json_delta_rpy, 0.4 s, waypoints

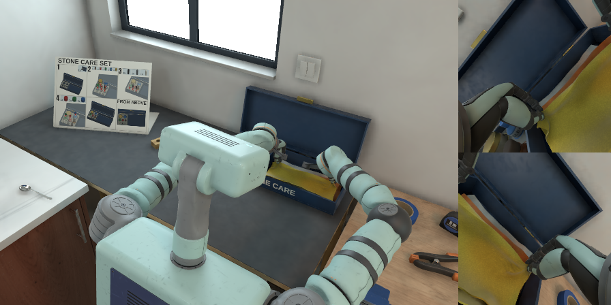R 723 -97 75, 15 0 -99, 99 1 15, 0, tips 11 38 103, 18 43 106, 2 43 105. L 721 102 76, 15 0 -99, -99 -1 -15, 0, tips 14 -35 103, 18 -45 105, 4 -37 104. Base. Camera -280 -297 849, 70 42 -57, 54 -84 3

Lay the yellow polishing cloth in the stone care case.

{"right": {"position": {"x": 32.8, "y": 0.3, "z": -23.3}, "rotation": {"roll": -0.1, "pitch": -0.9, "yaw": 0.1}, "thumb": {"thumb_x": 7.1, "thumb_y": 32.6, "thumb_z": -21.2}, "index": {"index_x": -3.0, "index_y": -26.8, "index_z": -16.0}, "middle": {"middle_x": 2.7, "middle_y": -12.5, "middle_z": -7.3}}, "left": {"position": {"x": 32.7, "y": 0.0, "z": -23.6}, "rotation": {"roll": 0.2, "pitch": -1.2, "yaw": 0.0}, "thumb": {"thumb_x": 4.1, "thumb_y": -32.9, "thumb_z": -21.0}, "index": {"index_x": -1.6, "index_y": 22.9, "index_z": -13.2}, "middle": {"middle_x": 0.9, "middle_y": 10.9, "middle_z": -7.4}}, "base": {"forward": 0.0, "left": -0.1, "turn_left": 0.0}}
